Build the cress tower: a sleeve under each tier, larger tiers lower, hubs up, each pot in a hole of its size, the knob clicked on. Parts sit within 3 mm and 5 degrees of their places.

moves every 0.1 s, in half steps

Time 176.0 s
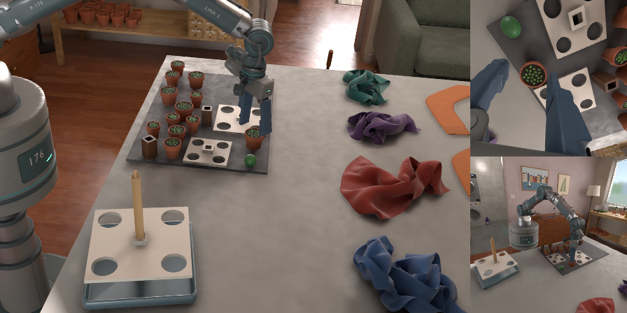C535 R516690561495600505432493573066e434584552

R510524517
R503530505
R496532497
R498522496
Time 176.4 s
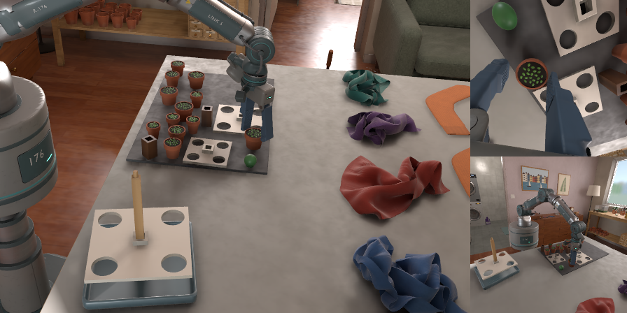C535 R518696563495600505432493573066e436589553

R499510498
R499502498
hold
hold
R496498497500500500477
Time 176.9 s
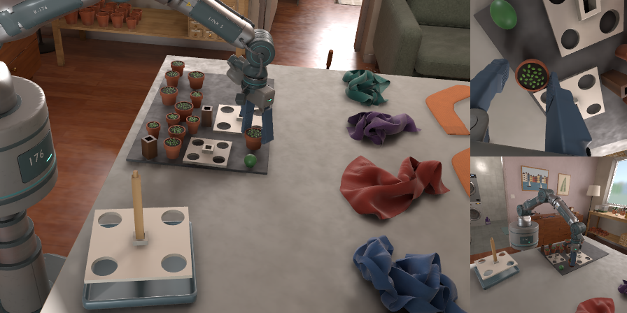C535 R518698563496600505432493573066e436590553

hold
hold
R499496498
hold
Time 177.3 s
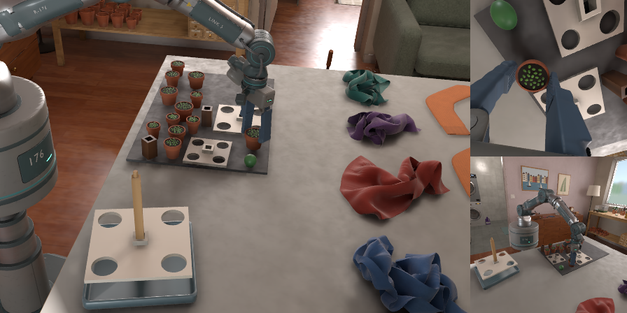C535 R518698562495600505432493573054e436590553

hold
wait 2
R496476495
R492454488500502500500
R481434465500506500500
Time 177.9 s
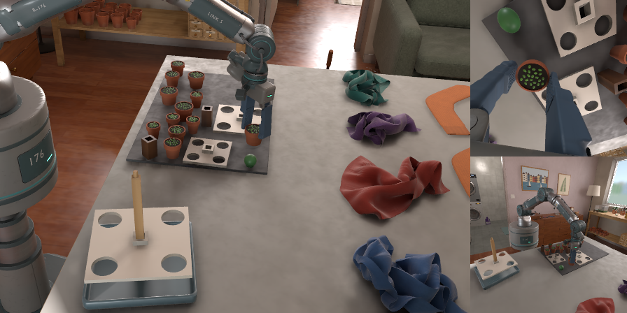C535 R518693561496600505432493573054e435588553

R466434436500508500500
R456442415500510500500
R451456404500510500500
R449468400501512502500
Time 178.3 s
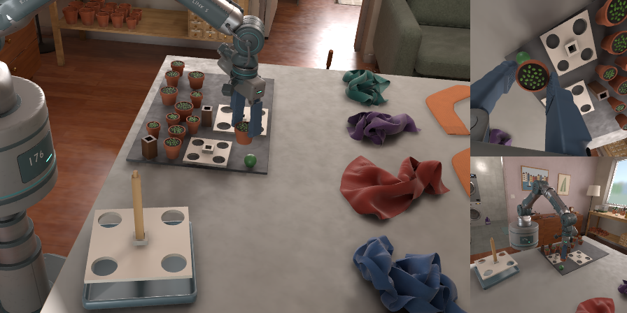C535 R509683544497600506438493578054e428576545

R448474398499512503500
R448478398498512501500
R448480398498512501500
R445482397500512500500
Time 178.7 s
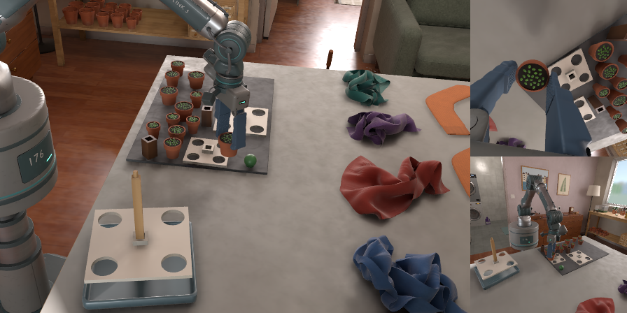C535 R500679524496600506445493583054e421568535

R447484397500512500500
R447486397498512501500
R448488398498512501500
R448490398498512501500
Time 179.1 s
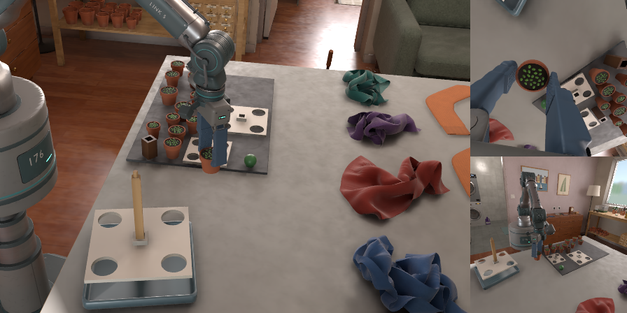C535 R490677503497600506452493587054e415563525

R448490398500512500500
R448492398498512501500
R448492398498512501500
R449496400498510501500
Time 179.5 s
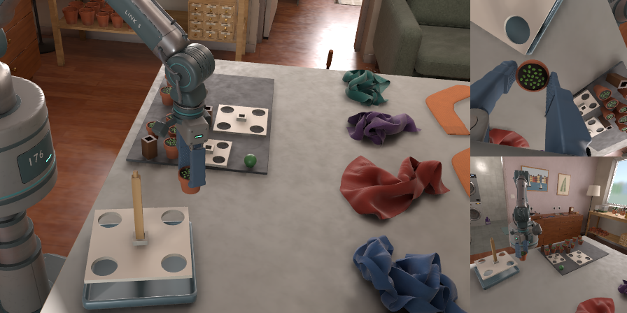C535 R480676482498600507459493591054e409562516

R451500404500508500500
R459506422498506501500
R469508444498506501500
R485504472
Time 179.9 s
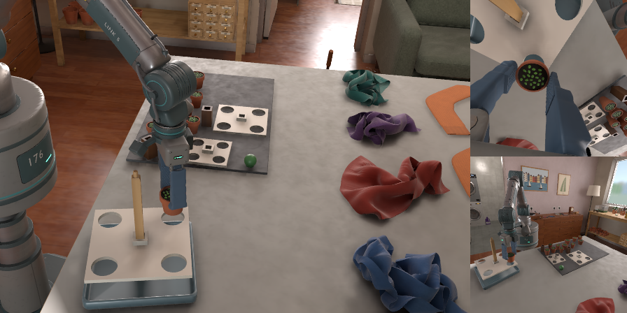C535 R473677468498600507463493593054e406563507

hold
hold
hold
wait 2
R499496507
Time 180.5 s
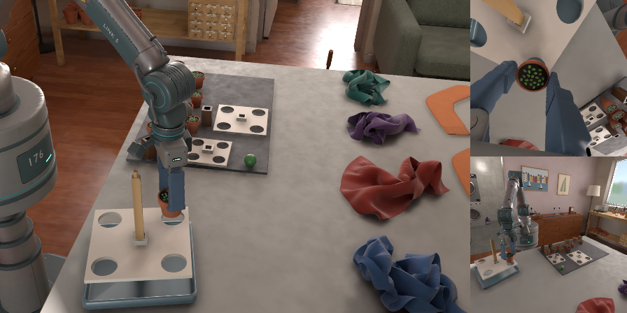C535 R472678467498600506463493593054e406563507

hold
hold
R499498503
hold
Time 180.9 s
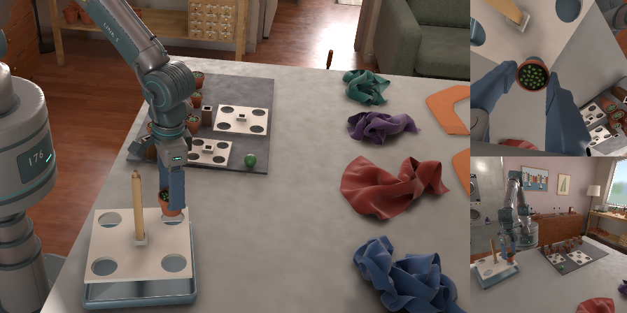C535 R472678467498600506463493593054e406563507

hold
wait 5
R500516500
R500534500
R500548500
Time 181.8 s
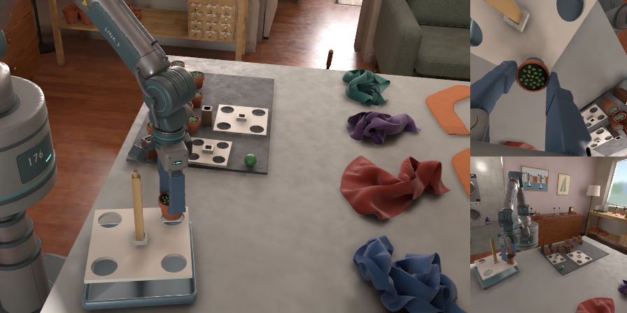C535 R473681467497600507463493593054e407565506

R499544503
R497534504
R499518503
R499506503
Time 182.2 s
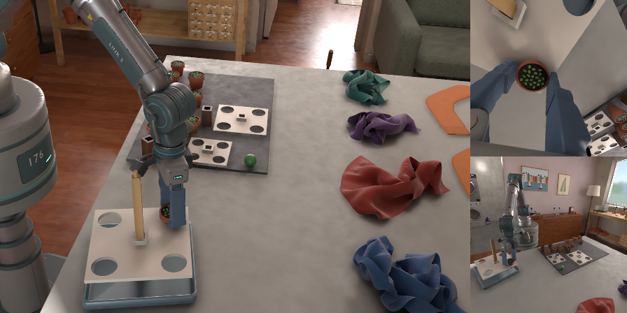C535 R473689467497600506463493593054e410568505

hold
hold
hold
R498498501500500500512
hold
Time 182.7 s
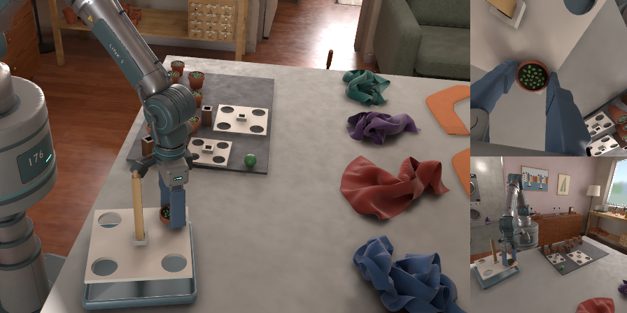C535 R473690467497600507463493593057e410569504

hold
hold
R497484508
R497464512
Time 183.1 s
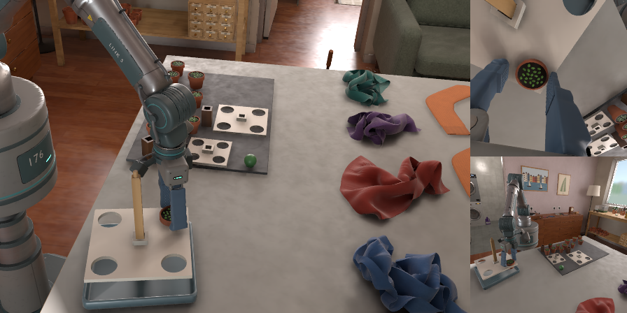C535 R473688467498600507463493593066e410568505

R494454538500496500500
R487462577500490500500
R483476610500486500500
R482484621500486500500
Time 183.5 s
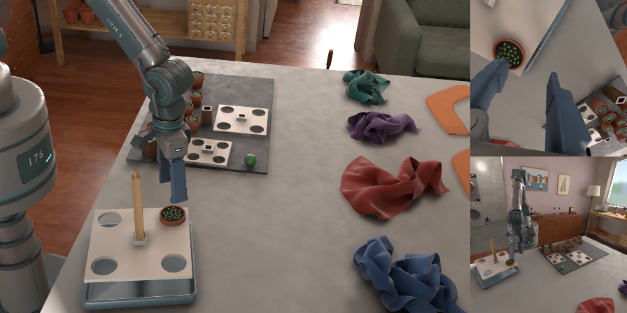C535 R471682480498600506458493591066e406560513

R482490621500486500500
R483496620500484500500
R483498620501484502500
R482498621503482501500
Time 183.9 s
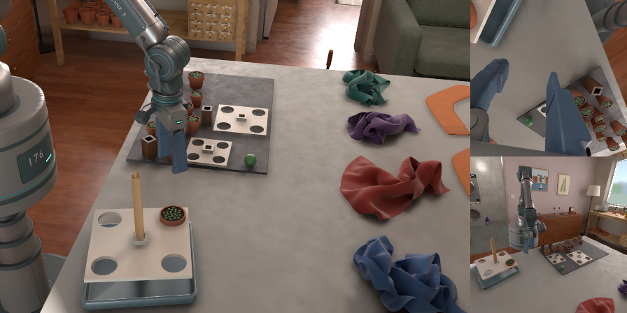C535 R467681507496600505448494585066e403553525

R482498621503482501500
R482500621502482499500
R483500620502482499500
R482502621502482499500
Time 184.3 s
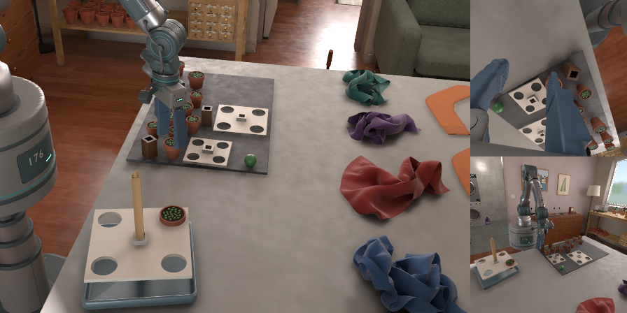C535 R464682528496600505439494579066e401550537

R482500621503482501500
R482502621503482501500
R483502620503482501500
R483504620502482499500
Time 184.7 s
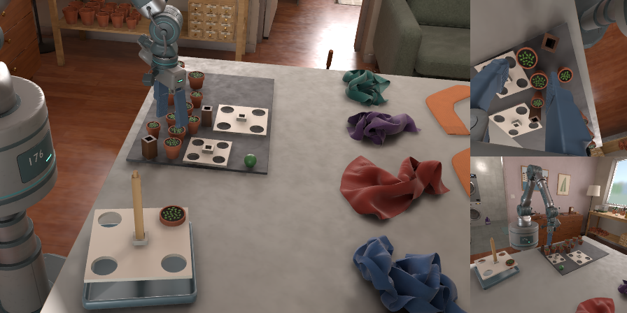C535 R460683555495600504428494569066e399548548

R483502620502482499500
R483504619502482499500
R483504619503482501500
R483506620503482501500
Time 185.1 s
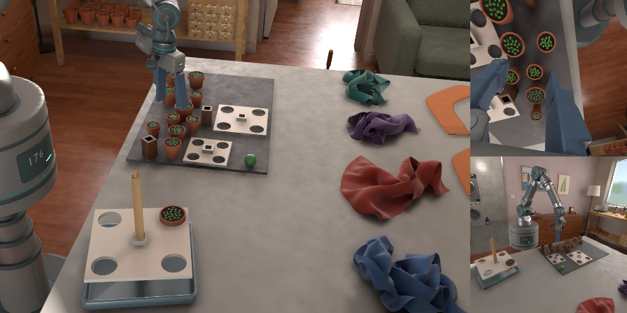C535 R456684579494600503420494560066e399549560

R483506620503484501500
R483506620502484499500
R483508619502486499500
R484510618502486499500
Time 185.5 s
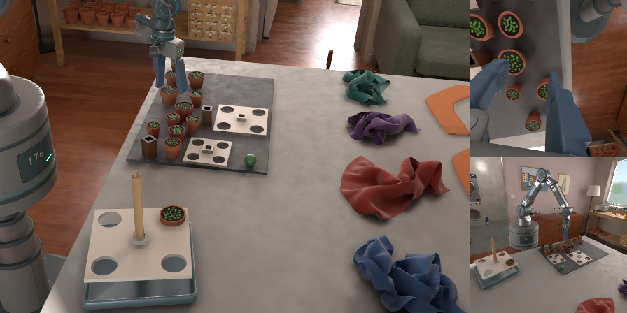C535 R453686604494600502414494551066e399551572

R485512604503488501500
R490512582503490501500
R492508550
R497504521
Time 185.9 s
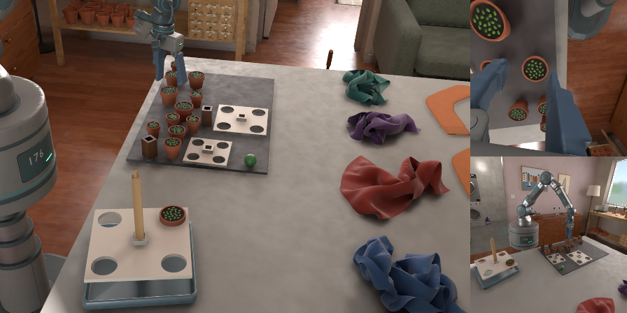C535 R451688618494600502411493546066e400555581

R498498505
hold
R498498501502498499500
hold
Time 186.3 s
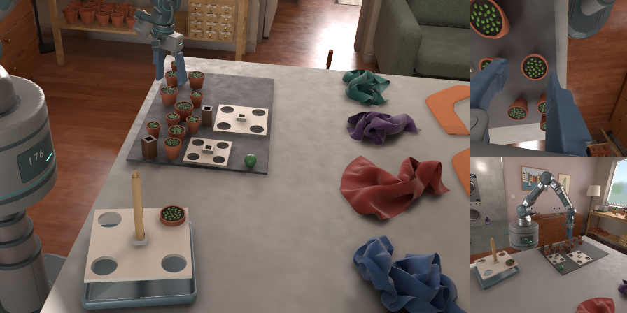C535 R451688619494600503411493545066e400555582

hold
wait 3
R498496496
R497496495
hold
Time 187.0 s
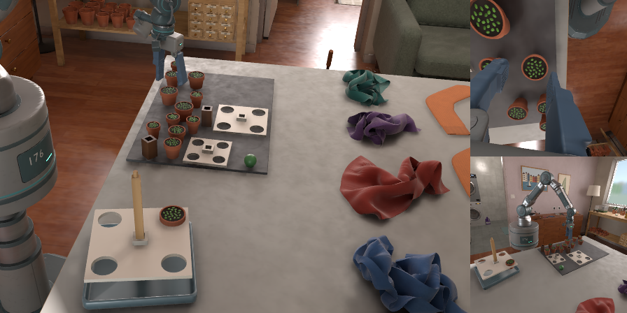C535 R451688618494600503411493545066e400555581

hold
hold
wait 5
R496514497
R495530498
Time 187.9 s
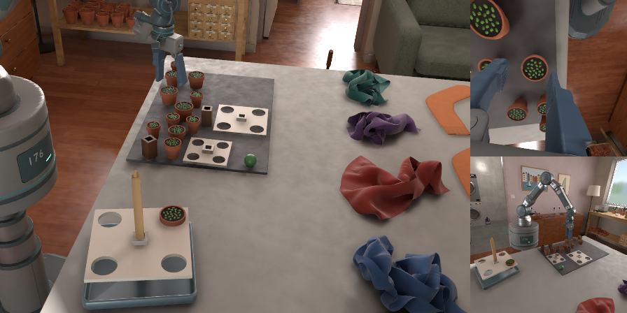C535 R451690618494600503411493545066e400556582

R495540498
R496536500
R495528498
R497518499
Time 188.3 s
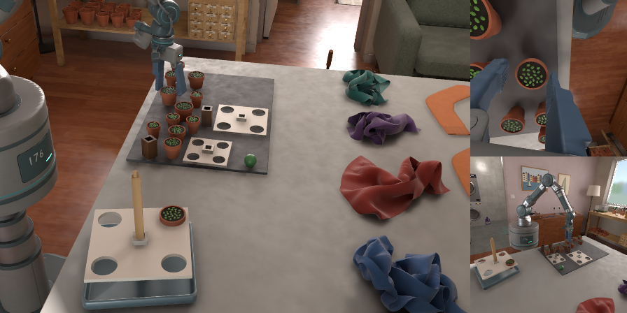C535 R451698618494600503411493545066e403559584

R499508498
R501500497
hold
hold
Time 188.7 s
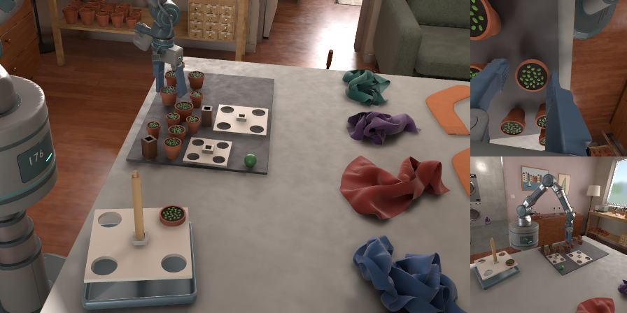C535 R451698618494600503411493545066e404560584

R497498499500502500477
hold
R499498498500500500500
hold
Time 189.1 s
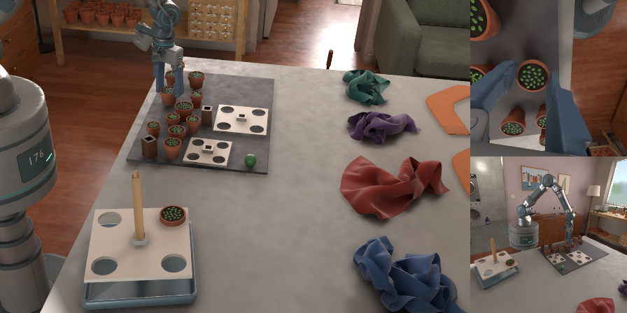C535 R451698618494600503411493545054e404560584

hold
hold
R497476493
R496456482500502500500
R491442451500504500500
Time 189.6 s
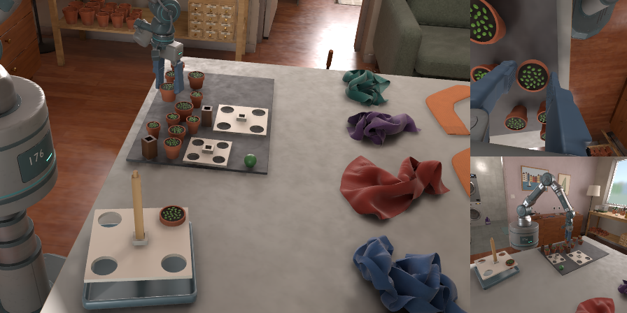C535 R451695617494600503411493545054e402558582

R484446419500506500500
R483456398500506500500
R483464389500506500500
R482474387498508501500
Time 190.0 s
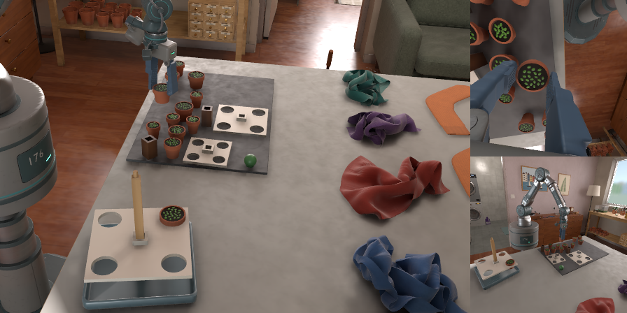C535 R448685595494600504413493549054e396549570

R482478385498508501500
R482480385498508501500
R482482385498508501500
R481484383497508499500
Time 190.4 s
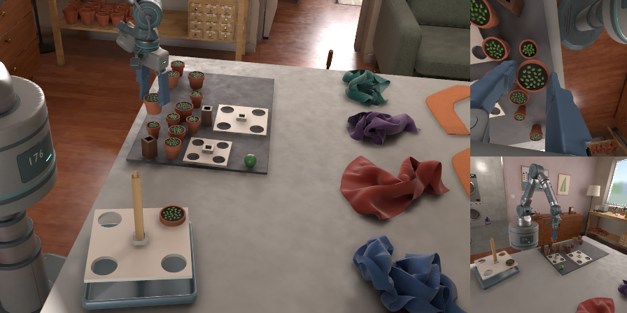C535 R446682576494600505416492554054e391544558

R481486383497508499500
R482486382498508501500
R482488382498508501500
R482490382498508501500
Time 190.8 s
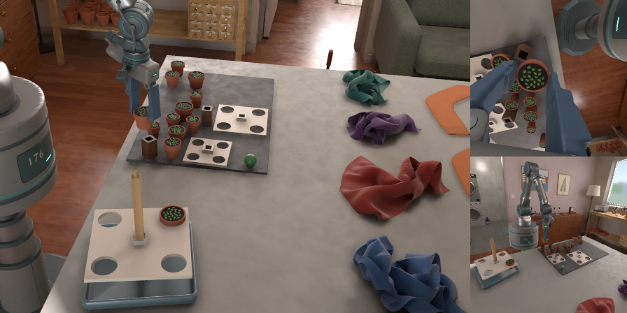C535 R443680552495600505419492559054e387541548

R481490383497508499500
R481492383496508502500
R482492382496510502500
R483492384498510501500
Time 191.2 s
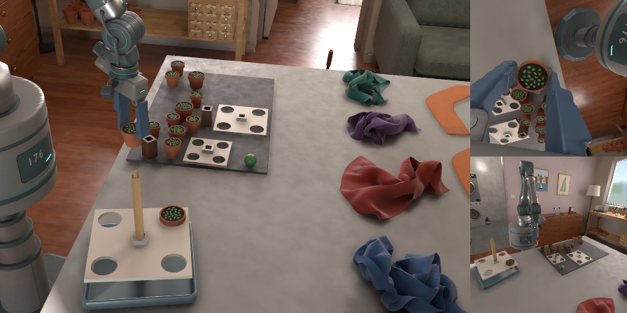C535 R439679529495600506423492563054e384541538

R485492383497508499500
R485492383497508499500
R485492383496508502500
R485494383496510502500
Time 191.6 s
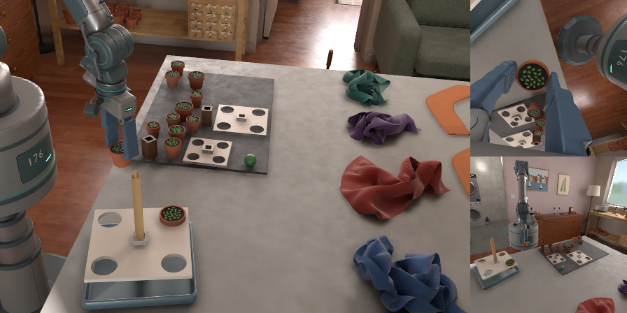C535 R437677506495600506427493568054e383541529

R487494382498510501500
R489494382497508499500
R491494383498508501500
R492494384496508502500
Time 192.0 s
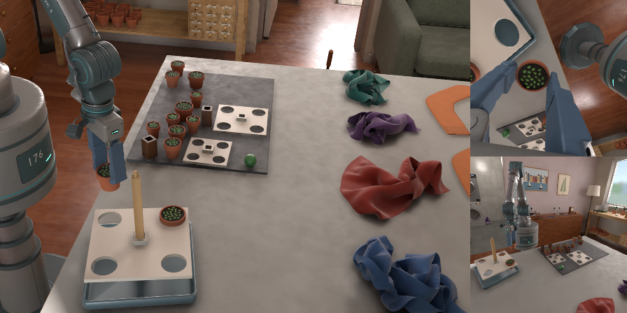C535 R434676483496600506431493572054e384544518

R494496384498508501500
R496496383497508499500
R498496382497508499500
R503498384498508501500
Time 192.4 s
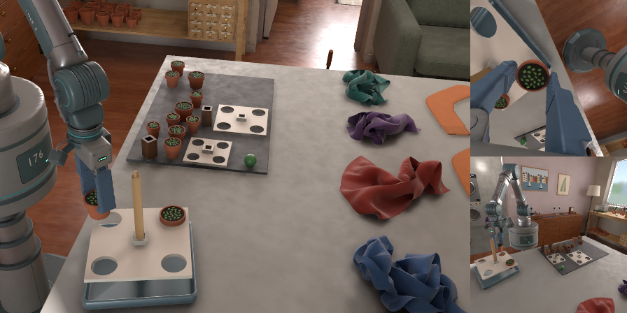C535 R434676456496600506436492576054e385550506

R508500386498506501500
R518502388497506499500
R526502395496506500500
R533504419496506500500
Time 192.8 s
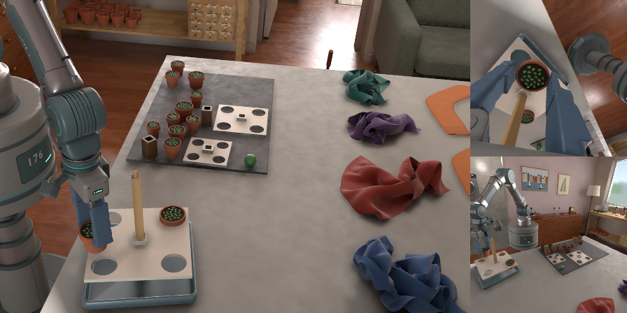C535 R438676434496600506439492579054e389560493

R534506445
R523504474497502499500
hold
hold
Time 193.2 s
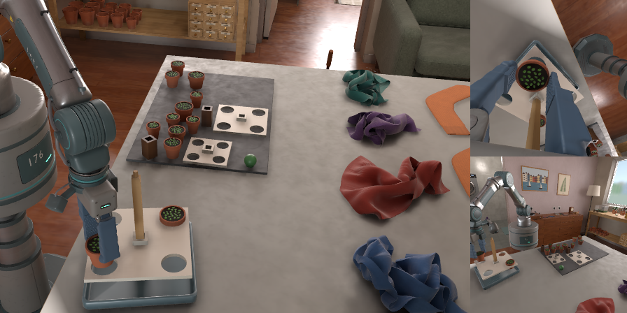C535 R442678429496600506441493580054e392565489

hold
hold
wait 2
R500496504
R501496506
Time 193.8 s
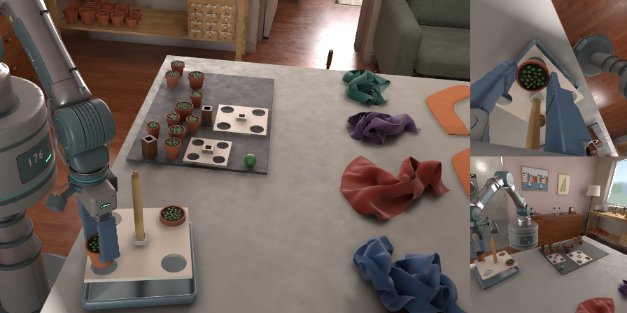C535 R442678429496600505441493580054e392565489

hold
hold
hold
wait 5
R498516501
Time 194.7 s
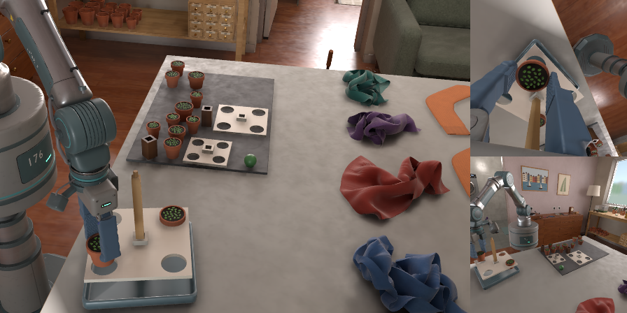C535 R442678429496600505441493580054e392565489

R497536499
R498548501
R498544501
R499532503
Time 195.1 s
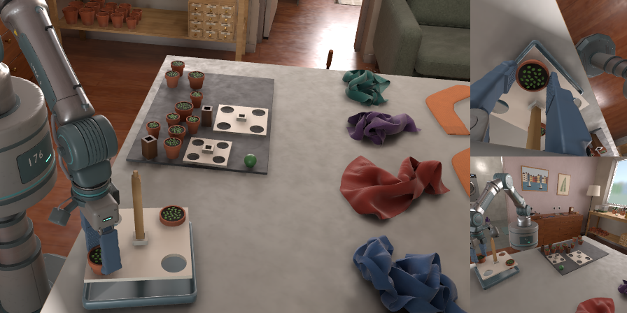C535 R442686429496600506441493580054e394569486

R499520503
R499506503
hold
hold
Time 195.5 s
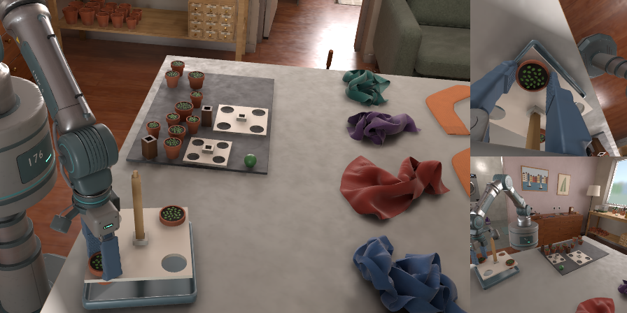C535 R442689429496600505441493580054e395570486

hold
R499498503500500500512
hold
hold
hold
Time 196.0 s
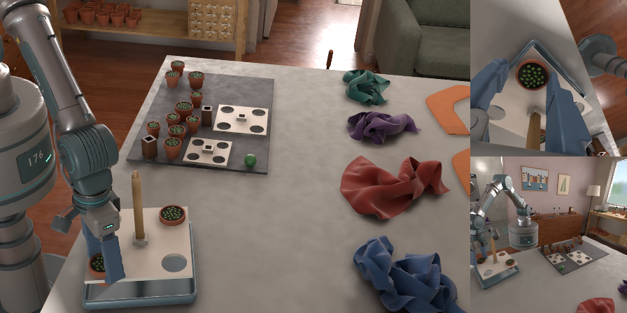C535 R442689429496600506441493580066e395570486

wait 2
R495484504
R490464507500498500500
R479446525500494500500
R464440555500486500500
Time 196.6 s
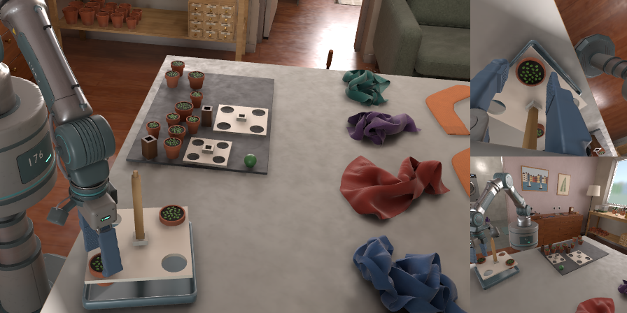C535 R440684430496600505439493579066e393566488

R463444586500480500500
R476454604500478500500
R493466613500478500500
R504474617501476502500
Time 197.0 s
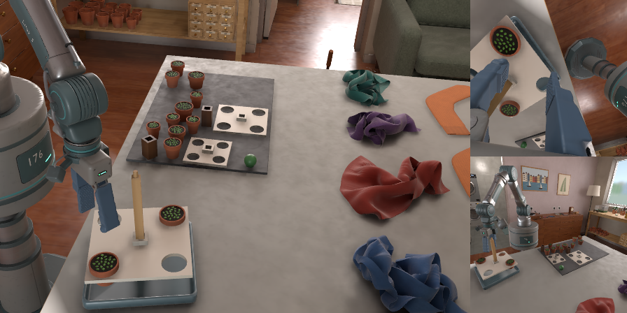C535 R435675449496600504429494570066e387553502

R509478619503474501500
R512482620503472501500
R517486620503472501500
R518486619502472499500
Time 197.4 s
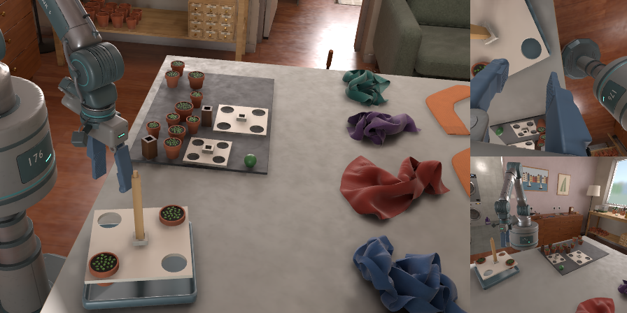C535 R437672470494600503418494557066e385546515

R523488620502472499500
R523490620502472499500
R525492619501472502500
R526492618503470501500
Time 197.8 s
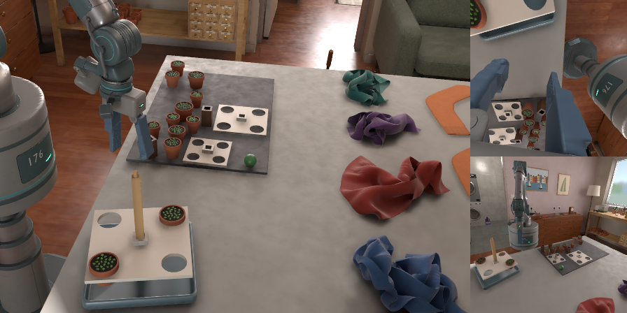C535 R442670496494600502408493538066e384542527

R526494618502470499500
R526494618502470499500
R527496620502472499500
R529496619502472499500
